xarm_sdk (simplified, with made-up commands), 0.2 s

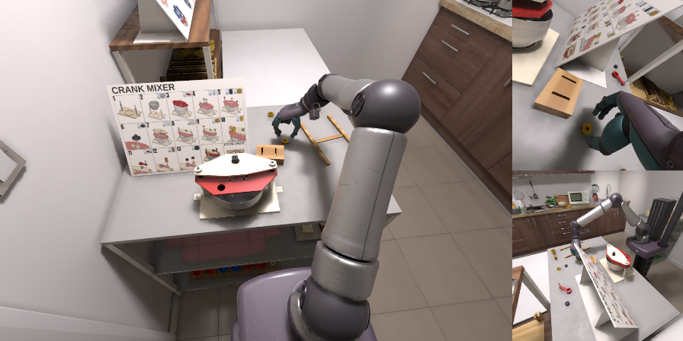R 645 -42 50, 0 0 -100, 39 92 0, 37, tips 15 21 124, 24 73 125, 6 72 125, -10 40 66, -21 39 59. Base. Camera 18 144 633, 62 -7 -78, -11 -99 0
arm.set_servo_cartesian([644.6, -42.4, 49.6, -180.0, 0.0, 156.8])
arm.set_gripper_position(325)
arm.move_thumb(15.0, 20.9, 124.2)
arm.move_index(23.7, 72.8, 125.1)
arm.move_middle(6.3, 72.4, 125.0)
arm.move_ring(-9.7, 40.2, 66.0)
arm.move_little(-21.5, 38.9, 59.4)
base.move(0.0, 0.0, 0.0)

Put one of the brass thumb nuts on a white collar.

arm.set_servo_cartesian([645.4, -43.3, 36.9, -180.0, 0.0, 156.8])
arm.set_gripper_position(326)
arm.move_thumb(15.1, 20.9, 124.3)
arm.move_index(23.7, 73.0, 125.1)
arm.move_middle(6.3, 72.0, 125.0)
arm.move_ring(-9.8, 40.2, 66.1)
arm.move_little(-21.3, 39.0, 59.5)
